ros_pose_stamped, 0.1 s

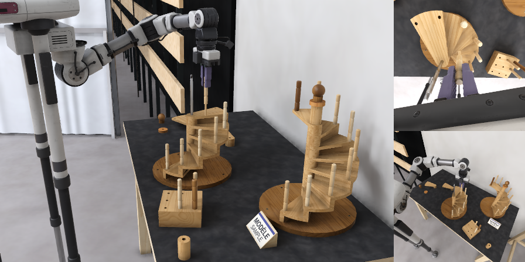R 605 -375 366, 0 0 -100, -6 -100 0, 12. Base. Camera -178 -1591 746, 49 80 -36, 85 -52 0
pose: {position: {x: 0.6053, y: -0.3750, z: 0.3656}, orientation: {x: 1.000, y: -0.031, z: -0.002, w: 0.002}}
gripper: {position: 0.0118}
base: {forward: 0.0000, left: 0.0000, turn_left: 0.000}

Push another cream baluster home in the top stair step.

pose: {position: {x: 0.6715, y: -0.3578, z: 0.3776}, orientation: {x: 1.000, y: -0.031, z: 0.000, w: 0.002}}
gripper: {position: 0.0003}
base: {forward: 0.0002, left: 0.0001, turn_left: 0.000}
